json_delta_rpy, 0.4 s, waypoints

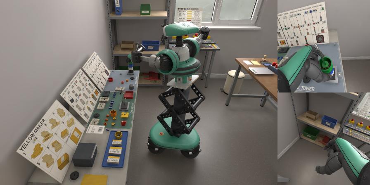R 480 -401 321, 30 24 -92, 62 -78 0, 43, tips 15 7 124, 15 86 125, 6 44 74, -10 40 66, -21 39 60. L 644 -23 151, 33 -21 -92, -54 -84 0, 41, tips 15 -8 124, 15 -85 126, 6 -44 71, -9 -41 61, -21 -40 55. Base. Camera -600 1348 942, 53 -65 -55, -78 -63 -1

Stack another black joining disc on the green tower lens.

{"right": {"position": {"x": -0.1, "y": 0.1, "z": 0.1}, "rotation": {"roll": 0.0, "pitch": 0.0, "yaw": -0.1}, "thumb": {"thumb_x": 0.0, "thumb_y": -0.1, "thumb_z": 0.0}, "index": {"index_x": 0.0, "index_y": -0.3, "index_z": 0.0}, "middle": {"middle_x": 0.0, "middle_y": 0.1, "middle_z": -0.4}, "ring": {"ring_x": -0.1, "ring_y": -0.1, "ring_z": -0.1}, "little": {"little_x": -0.4, "little_y": -0.1, "little_z": 0.0}}, "left": {"position": {"x": -3.7, "y": 1.6, "z": 1.3}, "grip": 0.44, "thumb": {"thumb_x": 0.2, "thumb_y": 0.0, "thumb_z": 0.0}, "index": {"index_x": 0.0, "index_y": -0.5, "index_z": 0.0}, "middle": {"middle_x": 0.0, "middle_y": 0.0, "middle_z": 2.9}, "ring": {"ring_x": -0.7, "ring_y": 0.1, "ring_z": 3.5}, "little": {"little_x": -0.2, "little_y": 0.1, "little_z": 3.4}}, "base": {"forward": -0.1, "left": -0.1, "turn_left": 0.0}}
